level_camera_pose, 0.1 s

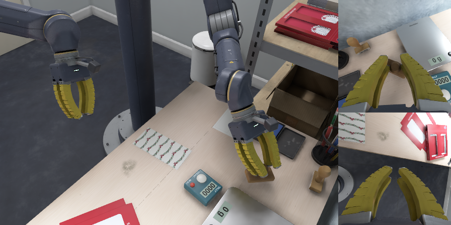R -252 575 551, 14 85 -51, -58 -34 -74, 15. L 260 634 408, 39 71 -59, -83 0 -55, 27. Camera 1434, 0 71 70, 100 0 0
R437644388514585449442466426015 L565658352539571441417500445027

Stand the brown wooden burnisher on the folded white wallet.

R437644388514585449442466426014 L562654354539571441417500444001
